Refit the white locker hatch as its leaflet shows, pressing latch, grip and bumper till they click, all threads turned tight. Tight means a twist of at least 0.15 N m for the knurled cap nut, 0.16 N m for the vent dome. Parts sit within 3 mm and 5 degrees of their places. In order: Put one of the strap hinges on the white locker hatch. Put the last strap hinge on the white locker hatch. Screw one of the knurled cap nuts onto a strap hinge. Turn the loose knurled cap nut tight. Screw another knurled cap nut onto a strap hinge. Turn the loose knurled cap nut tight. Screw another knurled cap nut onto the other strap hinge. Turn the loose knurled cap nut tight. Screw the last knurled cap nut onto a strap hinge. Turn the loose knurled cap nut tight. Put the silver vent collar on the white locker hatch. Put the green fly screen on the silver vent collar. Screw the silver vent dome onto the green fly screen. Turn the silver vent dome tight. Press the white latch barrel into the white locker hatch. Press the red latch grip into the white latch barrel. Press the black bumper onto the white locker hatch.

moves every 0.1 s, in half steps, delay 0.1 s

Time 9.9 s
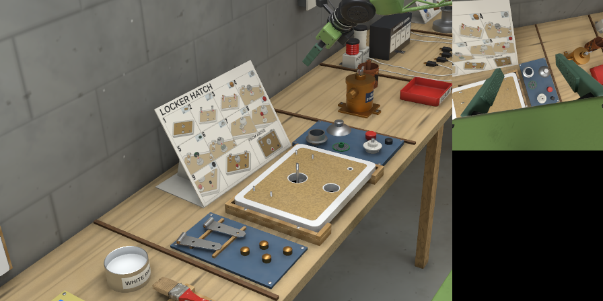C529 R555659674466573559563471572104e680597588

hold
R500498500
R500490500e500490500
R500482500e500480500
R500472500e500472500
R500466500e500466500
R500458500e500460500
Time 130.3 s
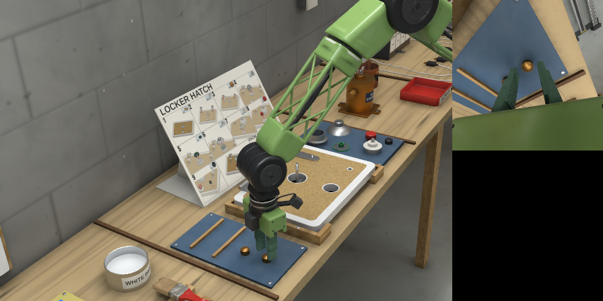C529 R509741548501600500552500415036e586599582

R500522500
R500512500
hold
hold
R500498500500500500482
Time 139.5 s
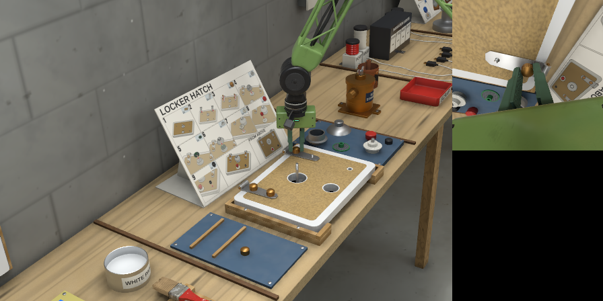C529 R537734660500600500402500522021e599573652

R500500500498582501500
R500500500500580500500
R500500500500580500500
R500500500500580500500
R500500500500580500500
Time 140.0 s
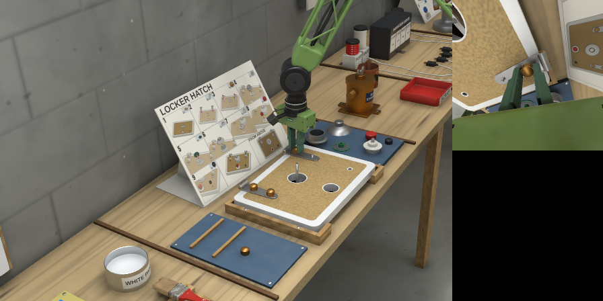C529 R538734660499600500444500583021e599573652

R500500500500580500500
R500500500500570500510
R500500500500538500506
hold
hold
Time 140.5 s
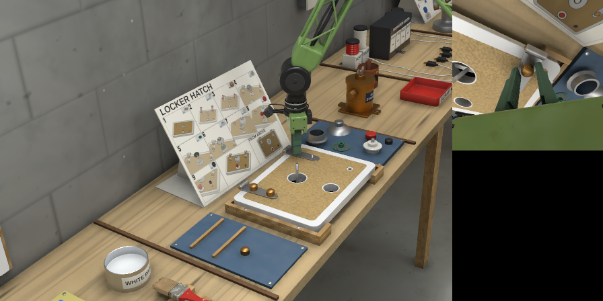C529 R538734660500600500495500600028e599573652

R500500500500500500500
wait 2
R500500500500466500500
R500500500500432500500
R500500500500418500500
R500500500500416500500
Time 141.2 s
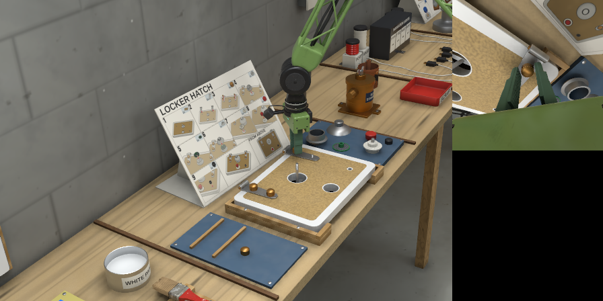C529 R538734660499600500464500593027e599573652

R500500500500416500500
R500500500500418500500
R500500500500418500500
R500500500500418500500
R500500500500418500500
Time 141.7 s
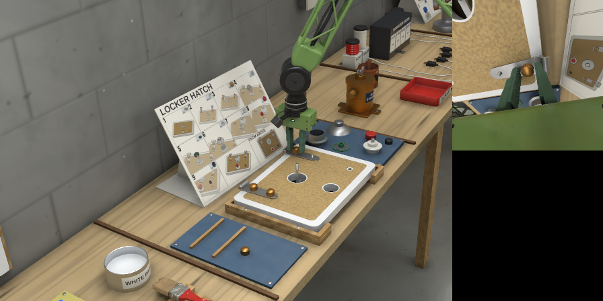C529 R538734660499600500409500541027e599573652

R500500500500416500500
R500500500501416502500
R500500500501418502500
R500500500502420499500
R500502500502420499500
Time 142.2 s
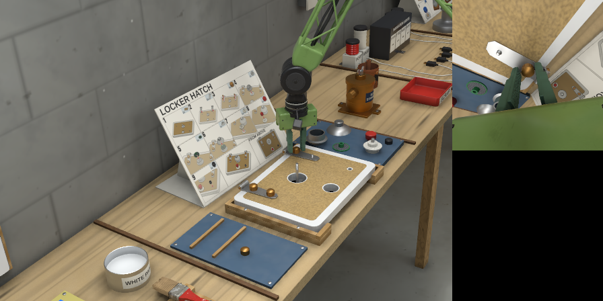C529 R538734660499600500406499465027e599573652

R500500500500420500500
R500500500500420500500
R500500500500420500500
R500500500500420500500
R500498500500420500500
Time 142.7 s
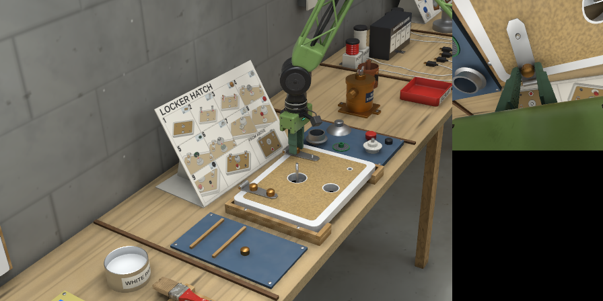C529 R538734660499600500455499411027e599573652

R500500500500420500500
R500502500500420500500
R500500500500418500500
R500500500501418502500
R500500500501418502500
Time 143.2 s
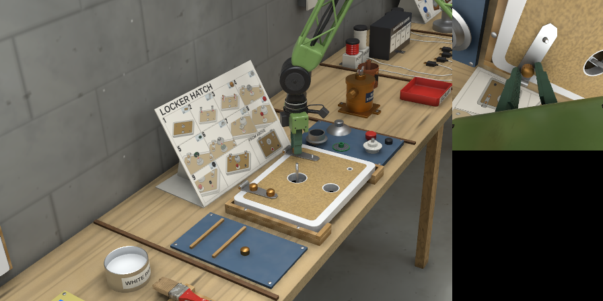C529 R537734660499600499529500404027e599573652

R500500500500418500500
R500500500502418499500
R500500500502418499500
R500500500500416500500
R500500500500416500500
